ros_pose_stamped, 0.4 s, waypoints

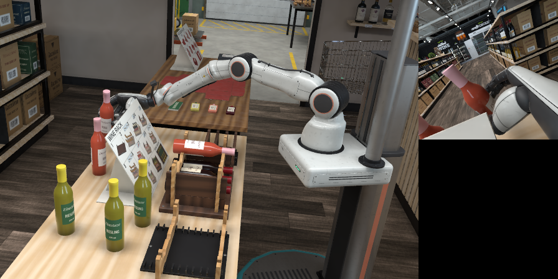R 843 -440 171, 66 56 -49, 70 -70 13, 51, tips 19 31 176, 34 102 178, 9 103 178, -14 58 83, -30 58 76. Base. Camera 796 1380 897, -20 -89 -41, -98 19 6
pose: {position: {x: 0.8434, y: -0.4397, z: 0.1705}, orientation: {x: -0.785, y: -0.359, z: -0.486, w: 0.137}}
gripper: {position: 0.0507}
thumb: {thumb_x: 0.0190, thumb_y: 0.0307, thumb_z: 0.1763}
index: {index_x: 0.0337, index_y: 0.1022, index_z: 0.1777}
middle: {middle_x: 0.0087, middle_y: 0.1031, middle_z: 0.1778}
ring: {ring_x: -0.0137, ring_y: 0.0576, ring_z: 0.0835}
little: {little_x: -0.0304, little_y: 0.0576, little_z: 0.0756}
base: {forward: 0.0000, left: 0.0000, turn_left: 0.000}

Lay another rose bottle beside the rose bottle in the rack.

pose: {position: {x: 0.8618, y: -0.4226, z: 0.2435}, orientation: {x: -0.775, y: -0.507, z: -0.375, w: 0.022}}
gripper: {position: 0.0362}
thumb: {thumb_x: 0.0268, thumb_y: 0.0716, thumb_z: 0.1633}
index: {index_x: 0.0318, index_y: 0.0813, index_z: 0.1727}
middle: {middle_x: 0.0080, middle_y: 0.0824, middle_z: 0.1713}
ring: {ring_x: -0.0147, ring_y: 0.0603, ring_z: 0.0793}
little: {little_x: -0.0307, little_y: 0.0593, little_z: 0.0718}
